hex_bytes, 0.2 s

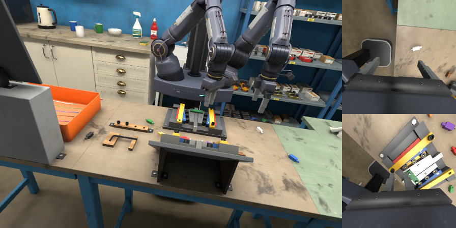R 213 401 774, 0 100 0, -70 0 -71, 25. L 437 385 775, -1 100 0, -14 0 -99, 108. Base. Camera 487, 5 52 85, 100 -10 0

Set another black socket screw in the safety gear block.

6F39E67D88038042C7C67800800800800800800054800800800
